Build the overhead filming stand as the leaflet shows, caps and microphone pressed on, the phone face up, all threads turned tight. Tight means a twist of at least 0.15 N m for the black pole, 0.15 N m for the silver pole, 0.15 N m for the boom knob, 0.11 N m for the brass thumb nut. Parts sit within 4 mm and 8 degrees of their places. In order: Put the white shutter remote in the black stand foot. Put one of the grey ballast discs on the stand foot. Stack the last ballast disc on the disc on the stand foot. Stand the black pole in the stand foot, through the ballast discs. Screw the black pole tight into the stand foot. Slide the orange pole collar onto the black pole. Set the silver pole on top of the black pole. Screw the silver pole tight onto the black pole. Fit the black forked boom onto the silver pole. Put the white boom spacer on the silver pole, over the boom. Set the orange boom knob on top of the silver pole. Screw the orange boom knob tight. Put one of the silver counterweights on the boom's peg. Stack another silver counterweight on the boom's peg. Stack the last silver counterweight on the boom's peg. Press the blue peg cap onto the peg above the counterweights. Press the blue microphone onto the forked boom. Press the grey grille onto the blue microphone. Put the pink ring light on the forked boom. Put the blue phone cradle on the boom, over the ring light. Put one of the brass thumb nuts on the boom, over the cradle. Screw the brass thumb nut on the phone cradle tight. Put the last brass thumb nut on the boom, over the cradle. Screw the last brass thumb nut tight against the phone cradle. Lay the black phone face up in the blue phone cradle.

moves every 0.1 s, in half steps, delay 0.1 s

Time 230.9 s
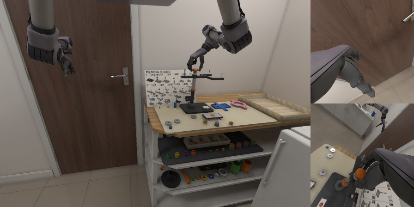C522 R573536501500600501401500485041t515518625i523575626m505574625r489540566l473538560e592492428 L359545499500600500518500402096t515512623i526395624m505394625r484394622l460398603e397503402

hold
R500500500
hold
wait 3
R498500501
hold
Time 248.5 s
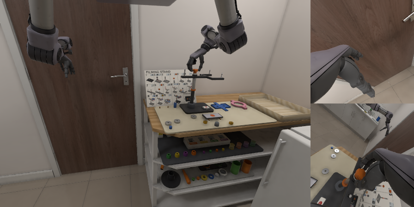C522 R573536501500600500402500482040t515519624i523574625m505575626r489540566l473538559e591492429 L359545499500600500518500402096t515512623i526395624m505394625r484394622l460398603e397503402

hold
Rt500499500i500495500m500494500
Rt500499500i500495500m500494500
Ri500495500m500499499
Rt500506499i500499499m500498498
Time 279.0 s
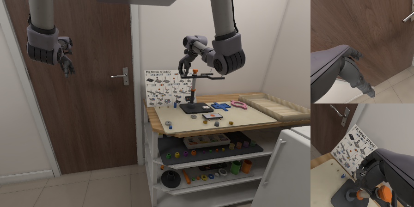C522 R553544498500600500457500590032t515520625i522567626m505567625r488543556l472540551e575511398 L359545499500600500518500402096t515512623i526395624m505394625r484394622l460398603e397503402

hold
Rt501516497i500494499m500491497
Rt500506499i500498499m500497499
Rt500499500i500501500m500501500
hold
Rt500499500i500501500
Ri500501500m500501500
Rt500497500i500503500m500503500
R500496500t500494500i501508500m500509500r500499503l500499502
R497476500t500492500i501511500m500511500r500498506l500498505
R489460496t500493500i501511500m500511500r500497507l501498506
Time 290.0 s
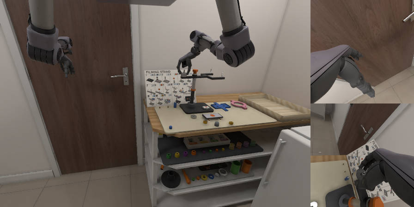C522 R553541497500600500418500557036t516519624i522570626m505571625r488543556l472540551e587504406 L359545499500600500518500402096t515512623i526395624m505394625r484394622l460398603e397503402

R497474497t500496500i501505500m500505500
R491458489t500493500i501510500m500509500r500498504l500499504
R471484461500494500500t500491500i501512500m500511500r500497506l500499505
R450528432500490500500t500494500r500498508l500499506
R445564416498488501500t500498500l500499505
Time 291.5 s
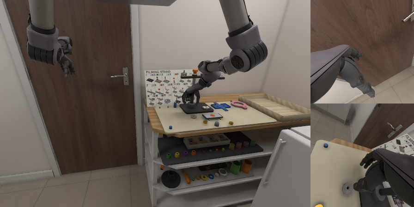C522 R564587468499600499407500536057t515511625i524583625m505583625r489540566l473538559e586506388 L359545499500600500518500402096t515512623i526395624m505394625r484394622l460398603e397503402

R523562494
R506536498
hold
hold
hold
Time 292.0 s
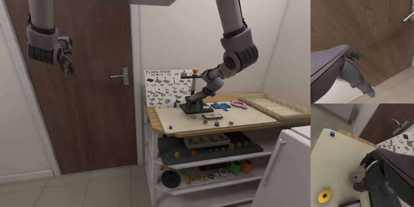C522 R569598467500600500406500533057t515511625i524583625m505583625r489540566l473538559e583507394 L359545499500600500518500402096t515512623i526395624m505394625r484394622l460398603e397503402

hold
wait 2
R500522500
R502544499
R499544498
R500532500
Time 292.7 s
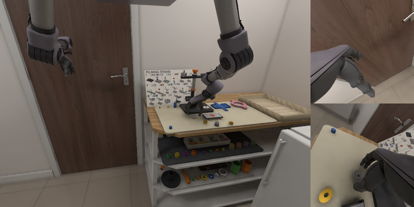C522 R569605467500600500406500534057t515511625i524583625m505583625r489540566l473538559e580509398 L359545499500600500518500402096t515512623i526395624m505394625r484394622l460398603e397503402

R500516500
hold
R500500500
hold
Rt500502500i500498500m500498500
Rt500505500i500495500m500495500
Rm500495500
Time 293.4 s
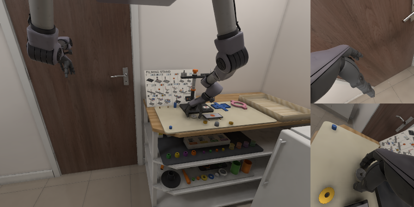C522 R569607467500600500406500533057t515511625i524582625m505583625r489540566l473538559e578509400 L359545499500600500518500402096t515512623i526395624m505394625r484394622l460398603e397503402

Rt500505500i500495500m500495500
Rt500504500i500495500m500495500
Rt499504500i500495500m500495500
Rt499504500i500495500m500495500
Rt500504500i500495500m500495500
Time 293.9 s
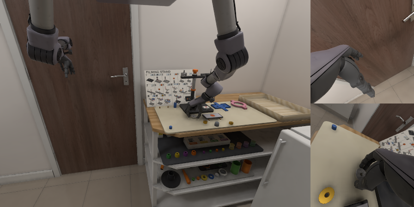C522 R569607467500600500406500533041t515518625i523574625m505574625r489540566l473538559e578509400 L359545499500600500518500402096t515512623i526395624m505394625r484394622l460398603e397503402

Rt500504500i500495500m500495500
Rt501500500i500495500m500495500
Rt500501500i500499500m500499500
Rt501509498i500497499m500496498r500500499l500500499
Rt501518496i500495498m500494497r500500497l500500497
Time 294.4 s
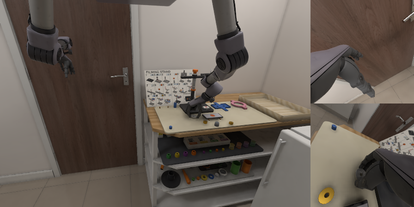C522 R569607467500600500406500533036t515519625i522569625m505570626r489540566l473538559e578509400 L359545499500600500518500402096t515512623i526395624m505394625r484394622l460398603e397503402

Rt501523495i499491498m500491497
Rt501521495r500500497
Ri499490498m500490497r500500497l500500498
R500496500m500489496l500500498
R500472500r500500497l500500498
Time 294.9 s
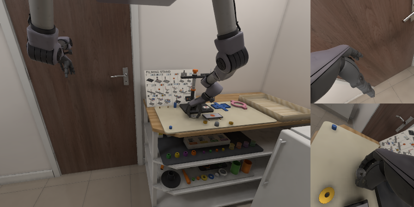C522 R569607467500600500406500534032t515522624i522569625m505570625r489540562l473538556e579509400 L359545499500600500518500402096t515512623i526395624m505394625r484394622l460398603e397503402

R501442502r500500497l500501498
R503410500
R501384502r500501497l500501498
R500372503
R498370504
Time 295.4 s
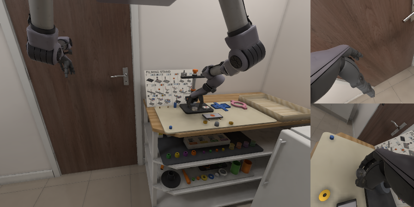C522 R569586467501600500406501534032t515522624i522569625m505570625r488541558l473539553e593501388 L359545499500600500518500402096t515512623i526395624m505394625r484394622l460398603e397503402

R493370511r500501499l500501499
R489370522
R481376536
R474380547
R467390558
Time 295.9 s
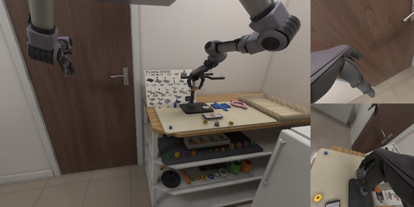C522 R566552473501600500406501533032t515522624i522569625m505570625r488542556l472540552e612483393 L359545499500600500518500402096t515512623i526395624m505394625r484394622l460398603e397503402

R464398570
R459406582
R457418584
R462440570
R469460554
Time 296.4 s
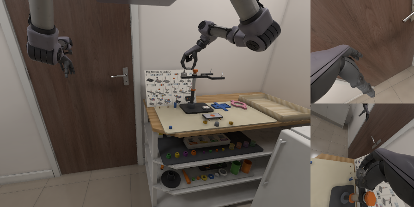C522 R557529490500600500406500533032t515522624i522569625m505570625r488542556l472540551e604490407 L359545499500600500518500402096t515512623i526395624m505394625r484394622l460398603e397503402

R483480529
hold
hold
hold
hold
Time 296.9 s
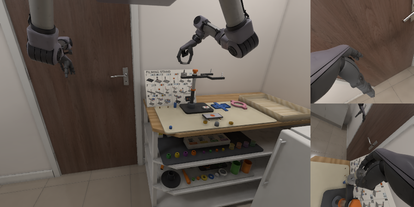C522 R553523497500600500406500533032t515522624i522569625m505570625r488542556l472540551e595495416 L359545499500600500518500402096t515512623i526395624m505394625r484394622l460398603e397503402

hold
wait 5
R502516499
R502532499
R500538497
R499534498
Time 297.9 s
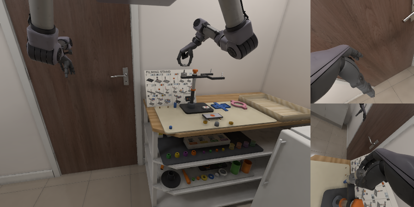C522 R553529497500600500406500533032t515522624i522569625m505570625r488542556l472540551e593497414 L359545499500600500518500402096t515512623i526395624m505394625r484394622l460398603e397503402

R500528500
R500522500
R500520500
R500522500
R500522500
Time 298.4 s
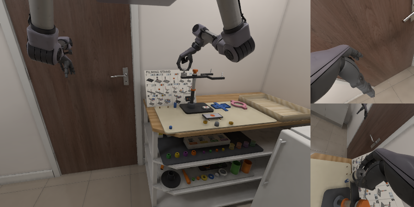C522 R553536497500600500406500533032t515522624i522569625m505570625r488542556l472540551e590500413 L359545499500600500518500402096t515512623i526395624m505394625r484394622l460398603e397503402

R500516500
R500508500
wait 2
R500502500t501510498i500495499m500495499
Rt501500500i500499500m500499500
R500500500t500499500i500501500m500501500
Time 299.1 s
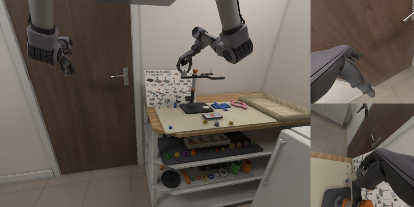C522 R553538497500600500406500533034t515520624i522570625m505570625r488542556l472540551e589501413 L359545499500600500518500402096t515512623i526395624m505394625r484394622l460398603e397503402

hold
Rt499500500i500502500m500501500
R500496500m500501500
R499476496t500496500i501505500m500506500
R496460488t501492500i501509500m500510500r500499505l500499504
R484488459500496500500t501492500i501509500r500498506
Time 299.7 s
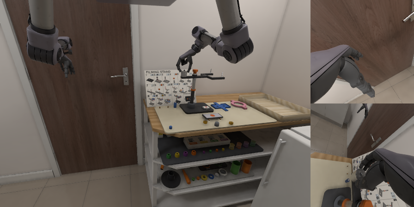C522 R553534496500600500406500533041t514518624i523574625m505575625r488542556l472540552e591499412 L359545499500600500518500402096t515512623i526395624m505394625r484394622l460398603e397503402

R471534426498492501500t500495500r500498507l500499505
R461568408498488501500t500499500m500501500r500499505l500499504
R462578409500488500500r500500504l500499504
R464582411500490500500
R464580411500490500500
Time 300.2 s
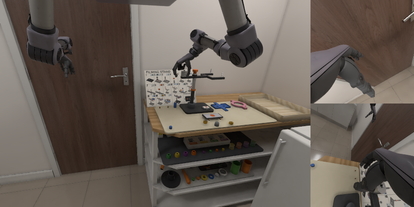C522 R545547476500600500403500526054t515512624i524581625m505581626r489540565l473538559e586506393 L359545499500600500518500402096t515512623i526395624m505394625r484394622l460398603e397503402

R464580411500490500500
R464580411500490500500
R464582411500490500500
R464580411500488500500
R464580411500488500500
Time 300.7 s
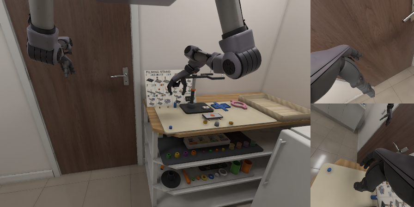C522 R536566455500600500402500518054t515512624i524581625m505581626r489540566l473538559e573510375 L359545499500600500518500402096t515512623i526395624m505394625r484394622l460398603e397503402

R465582415500490500500
R469588427500492500500
R476594442500492500500
R487580464
R495562484
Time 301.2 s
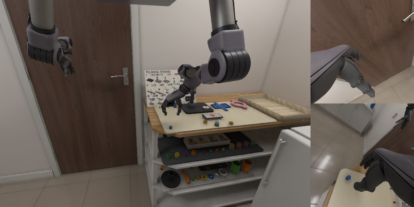C522 R528589435500600500400500509054t515512624i524581625m505581626r489540566l473538559e556511362 L359545499500600500518500402096t515512623i526395624m505394625r484394622l460398603e397503402

R500532497
R498510501
hold
R500500500
hold
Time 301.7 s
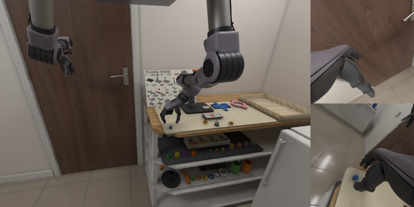C522 R527598433500600500400500508054t515512624i524581625m505581626r489540566l473538559e554512363 L359545499500600500518500402096t515512623i526395624m505394625r484394622l460398603e397503402

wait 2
R501514502t500504500i500497500m500496500
R501528502t500507500i499493500m500493500
R501534502t500510500i499490500m500495500
R500532500t500504500i500495500m500495500
R500526500t500504500i500496500m500495500
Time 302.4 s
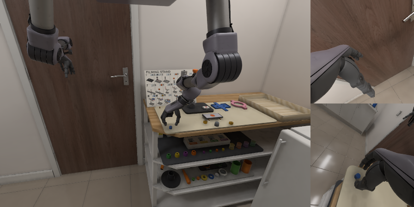C522 R527603433500600500400500508040t515520625i523573625m505576626r489540566l473538559e553513366 L359545499500600500518500402096t515512623i526395624m505394625r484394622l460398603e397503402

R500518500m500497500
Rt501509498i500495499m500495498r500500498l500500499
R500502500t500502500i500499500m500499500r500500501l500499500
Rr500500501
Rr500500501l500500501
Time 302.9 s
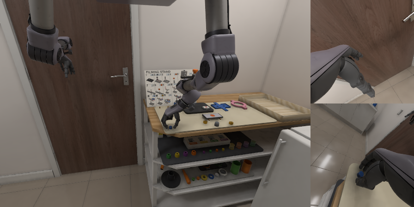C522 R527607433500600500400500508029t516526624i522569625m505570624r489540565l473538559e553513367 L359545499500600500518500402096t515512623i526395624m505394625r484394622l460398603e397503402

Rt499500500i500499500m500499500
Rt500505500i500495500m500495500
Rm500495500
Rt500505500i500495500m500495500
Rt500505500i500495500m500495500
Rt500504500i500495500m500495500
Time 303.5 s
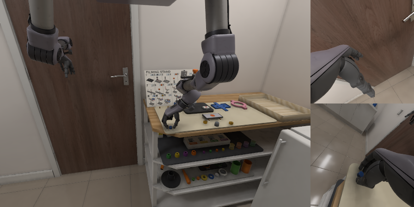C522 R527607433500600500400500508022t515528624i522566625m505566625r489540566l473538560e553513367 L359545499500600500518500402096t515512623i526395624m505394625r484394622l460398603e397503402

Rt500504500i500495500m500495500
Rt500504500i499495500m500495500
Rt500505500i499495500m500494500
Rt500500499m500500499
Rt500505498i500498499m500498498l500500499
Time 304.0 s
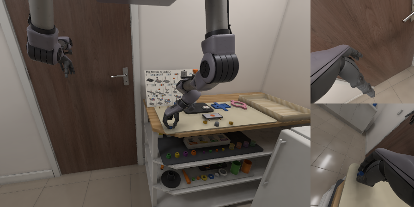C522 R527607433500600500400500508012t515532625i522559626m505560626r489540566l473538560e553513367 L359545499500600500518500402096t515512623i526395624m505394625r484394622l460398603e397503402

Rt501510497i500496498m500496497r500500497l500500497
Rt501512497m500495498
Rt501509498i500497499m500496499r500500497
R500496500i500496499r500500497l500500498
R500474500r500500497l500500498
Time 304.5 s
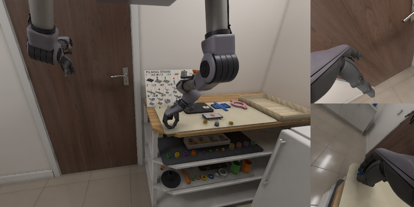C522 R527607433500600500400500508011t515534624i521559625m505560625r489540563l473538557e553513367 L359545499500600500518500402096t515512623i526395624m505394625r484394622l460398603e397503402

R501448502m500495498l500500498
R504416512r500500497l500500498
R509396521t501509497i500495498l500501498
R515392534497508500500t501511497i500494498m500494498r500501497l500501498
R519396549497518500500l500501498
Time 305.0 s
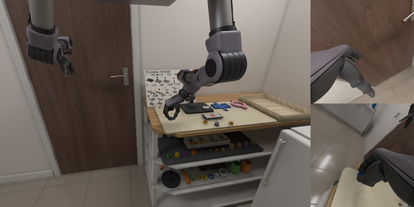C522 R528587436500600501400500509010t515534624i521559625m505560625r489540559l473538554e558511362 L359545499500600500518500402096t515512623i526395624m505394625r484394622l460398603e397503402

R526404564500532500500l500501498
R529412574500544500500r500501499
R533416582500548500500
R534418586501544502500
R536416589501542502500m500494497r500501499l500501499
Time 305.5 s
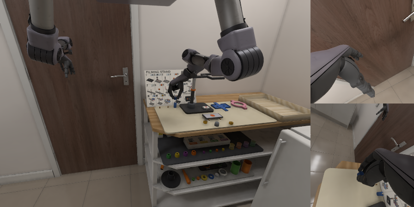C522 R536563454500600500409500541010t515534624i521558625m505559626r488542556l472539552e573509369 L359545499500600500518500402096t515512623i526395624m505394625r484394622l460398603e397503402

R535418587500542500500
R532420587500542500500
R532420587500540500500
R535420587500540500500
R535422585502540499500
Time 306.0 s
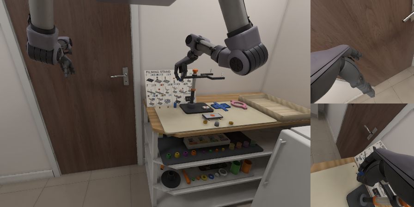C522 R545541477500600499430500572010t515534624i521558625m505559625r488543556l472540551e585507387 L359545499500600500518500402096t515512623i526395624m505394625r484394622l460398603e397503402

R533424582502542499500
R529432577500540500500
R522466559500528500500
R513500536502514499500
R506514513
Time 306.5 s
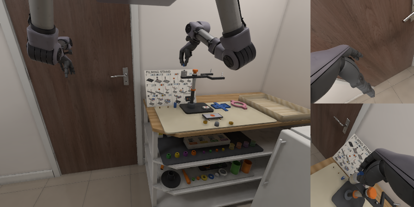C522 R552526496500600500456500590010t515534624i521558625m505559625r488543556l472540551e583507402 L359545499500600500518500402096t515512623i526395624m505394625r484394622l460398603e397503402

R501506504500502500500
hold
hold
hold
hold
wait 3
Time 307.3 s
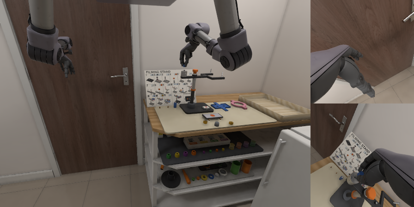C522 R553528497500600500457500590010t515534624i521558625m505559625r488543556l472540551e583507402 L359545499500600500518500402096t515512623i526395624m505394625r484394622l460398603e397503402

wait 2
R502512499
R503524497
R500526497
R500518500
R500516500
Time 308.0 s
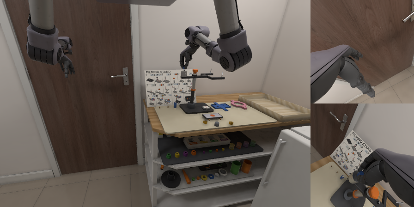C522 R553532497500600500457500590010t515534624i521558625m505559625r488543556l472540551e582508400 L359545499500600500518500402096t515512623i526395624m505394625r484394622l460398603e397503402

R500514500
R500508500
hold
hold
hold
Rt502521492i499490496m500491496r500500501l500500501
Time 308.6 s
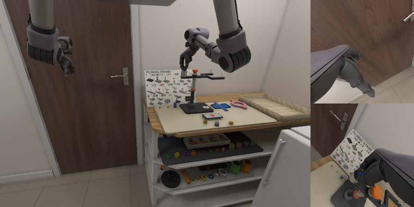C522 R553534497500600500457500590010t515534624i521558625m505559625r488543556l472540551e580508400 L359545499500600500518500402096t515512623i526395624m505394625r484394622l460398603e397503402

R500502500t504533484i499484493m500485492
R502506499t505538480i498481491m500482490
R500510497i498481491m500481490
R502514496r500500499
R502518493l500500499
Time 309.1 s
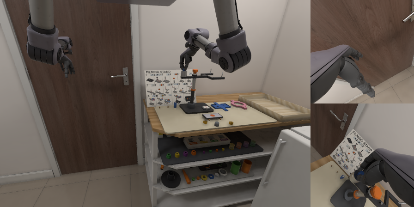C522 R553534497500600501457499590007t514536624i521557625m505559625r488543556l472540552e580508399 L359545499500600500518500402096t515512623i526395624m505394625r484394622l460398603e397503402

R502522493
R504526492
R502530490
R504534489
R504536489
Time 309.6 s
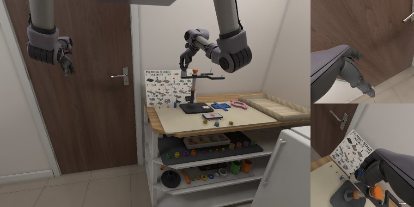C522 R553535497499600502457498590007t514536623i521557624m505559625r488543556l472540551e580509398 L360545499500600500518500402096t515512623i526395624m505394625r484394622l460398603e397503402

R504534489
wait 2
R504522492
R502512496
R502502499
R501496502
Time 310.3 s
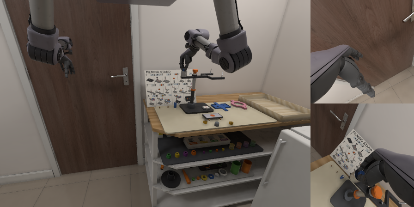C522 R553535497500600501457499590007t514536623i521557624m505560625r488543556l472540551e580509399 L359545499500600500518500402096t515512623i526395624m505394625r484394622l460398603e397503402

R501496502
R501496502
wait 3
Rt503520493i499490497m500489496
R501496502t500501500i500499500m500499500
Rt500499500i500501500m500501500
